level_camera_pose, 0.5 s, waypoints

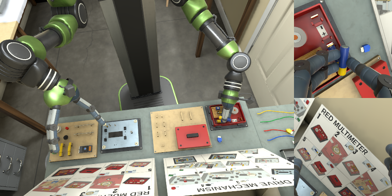R -233 488 165, 30 61 -74, -60 -48 -64, 126, tips 0 -75 146, 12 74 147, -12 74 147. L 260 784 314, 3 94 -34, -44 -29 -85, 9, tips 0 13 145, 12 -12 147, -12 -12 147. Base. Camera 845, -8 88 47, 100 10 0
R442622291530561426440452436126t500500500i500500500m500500500 L565696329503594466456471415009t500500500i500500500m500500500 B500500500

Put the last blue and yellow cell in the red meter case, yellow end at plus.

L579698331502595470508469405000t500492497i500507497m500508497
